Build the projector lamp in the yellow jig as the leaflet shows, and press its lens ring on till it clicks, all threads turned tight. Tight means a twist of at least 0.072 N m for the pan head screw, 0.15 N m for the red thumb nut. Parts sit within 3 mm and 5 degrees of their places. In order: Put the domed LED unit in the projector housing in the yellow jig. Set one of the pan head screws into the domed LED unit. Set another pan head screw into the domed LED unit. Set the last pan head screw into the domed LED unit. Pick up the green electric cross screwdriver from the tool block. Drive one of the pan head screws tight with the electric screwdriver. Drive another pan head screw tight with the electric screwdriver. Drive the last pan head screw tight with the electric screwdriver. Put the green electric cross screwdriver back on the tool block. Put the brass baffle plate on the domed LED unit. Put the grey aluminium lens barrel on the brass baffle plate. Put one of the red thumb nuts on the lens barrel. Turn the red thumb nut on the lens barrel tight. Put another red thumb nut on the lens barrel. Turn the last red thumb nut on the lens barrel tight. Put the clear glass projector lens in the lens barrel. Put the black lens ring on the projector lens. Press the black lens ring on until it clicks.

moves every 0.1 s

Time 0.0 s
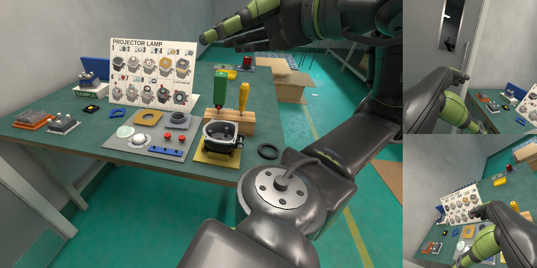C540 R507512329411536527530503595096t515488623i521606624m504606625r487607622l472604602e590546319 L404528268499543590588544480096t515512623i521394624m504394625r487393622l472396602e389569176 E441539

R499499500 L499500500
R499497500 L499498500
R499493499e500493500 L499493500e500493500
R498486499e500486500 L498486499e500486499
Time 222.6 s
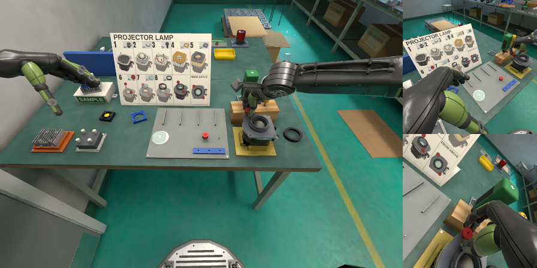C551 R543607366500600501496499600021t515529625i524564626m506565626r490541566l479539559e602534296 L425566333554582480465500406096t515512623i521394624m504394625r487393622l472396602e370564258 E499551

R501500498500523500500t502517495i499491497m500492496r500500497l501500497
R501499499500534499500t503522493i498489497m500490496
R501499500500541500500t503520493r500500497
R501499500501542500500t505520493i498489497m499489496r500500497l501500498e466500519
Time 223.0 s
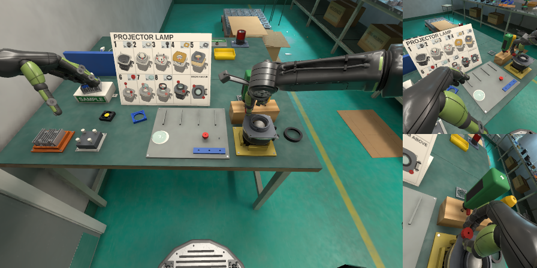C551 R543607366500600501541500591016t510532623i524562625m507564625r490540563l479539557e593533302 L426565333554582480465500406096t515512623i521394624m504394625r487393622l472396602e371564258 E499551

R502499499501541500500t508520494l500500498
R502499499500536499500t512520494i498492497m499487495r500500497l500500498
R501498499500528500500t514520494i497491497m500490496l500500498e474503511
R500498499500516500500t515518494m500492497r500501497l500501498
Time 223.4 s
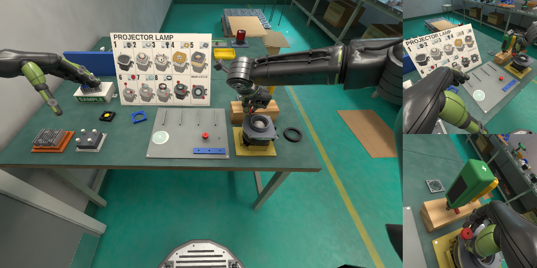C551 R544607366500600501581499559014t507533623i524562625m506561625r490540560l479539554e581534308 L426566333554582480465500406096t515512623i521394624m504394625r487393622l472396602e371564258 E499551

R500498500500506500500t515516495i498492497m499493497l500501498
Rt514515495m499498499r500501498
Rt514513496i498492497m500499499r500501498l500501498
R500498501500501501500t513512497i498490497m501500500
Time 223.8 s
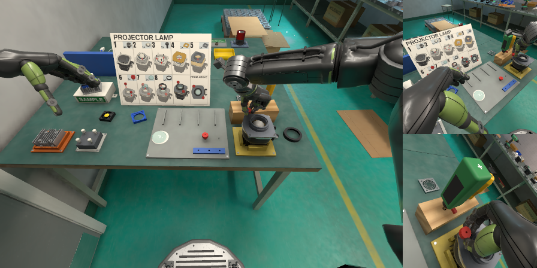C551 R544607366500600500584499554013t510533623i524564625m506559624r490541557l478541552e579534309 L425565334554582480465500406096t515512623i521394624m504394625r487393622l472396602e371564258 E499551

R500498502501507501500t513513496i497488496m500499500r499501499l500501499
R499498502501514500500t514516495i498487496m500497499r499502499
R499498502501517500500
R499498502500516501500t514516495i498488496m500498499r500501500
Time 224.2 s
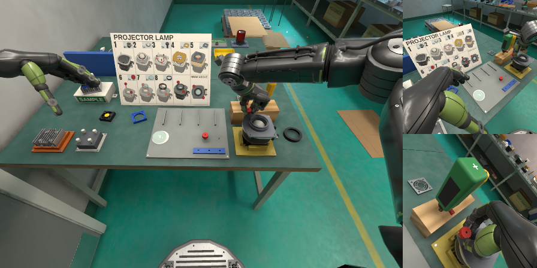C551 R544607366500600501592499539014t512532624i524563625m506559624r490543556l478542551e576535310 L425566334554582480465500406096t515512623i521394624m504394625r487393622l472396602e371564258 E499551

R500499501500510501500t512516495
R500499501
hold
hold
Rt509512496i498491497m500497499
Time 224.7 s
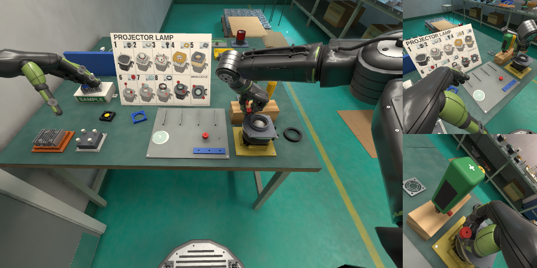C551 R543607366500600500595500530016t512531624i525564625m506561624r490543556l478542551e574536311 L426566334554582480465500406096t515512623i521394624m504394625r487393622l472396602e371564258 E499551

Rt503504499i499497499m500499500
Rt500499500i500501500m500501500
Rt500497500i500503500m500503500
Rt501495500i500505500m500505500
Rt503493500i500506500m500508500r500498503l501499504
Rt504494500i499504500m500508500r500499503l500499503
